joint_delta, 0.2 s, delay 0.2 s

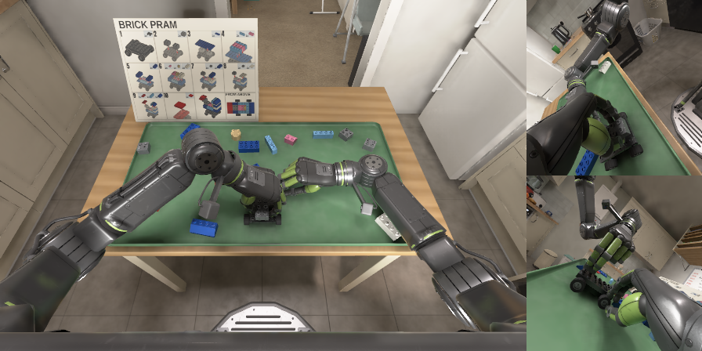R joints 24 27 -31 76 116 -70 -91, 435 -55 34, 0 69 -72, 0 72 69, 12, tips 15 33 125, 24 61 126, 6 60 125, -10 40 66, -21 39 60. L joints 37 25 -50 112 64 -79 -27, 361 0 70, 0 0 -100, 0 100 0, 25, tips 15 -25 124, 23 -65 125, 6 -65 125, -10 -43 56, -22 -42 51. Torso joints 457. Base. Head 0 55. Camera 94 0 595, 57 0 -82, 0 -100 0

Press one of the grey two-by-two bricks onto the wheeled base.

R500500499498498500499498i500496499m500500500r500500500l500500500 L497498500498495501510485t504467488i497518494m500514494r500500500l501501500 B500500500 E501500
